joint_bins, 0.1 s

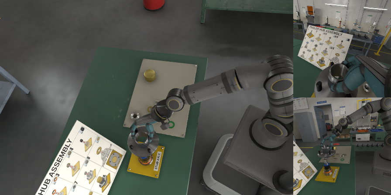R joints 12 14 43 105 26 21 5, 472 314 192, -14 56 -81, 97 24 0, 49, tips 12 8 105, 20 70 105, 4 70 105. Torso joints 526. Base. Camera 201 484 1059, 35 -33 -88, -84 -52 -14

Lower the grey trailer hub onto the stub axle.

122 129 125 127 123 126 134 108 128 128 128 128 128 128 128 128 128 128 128 128 128
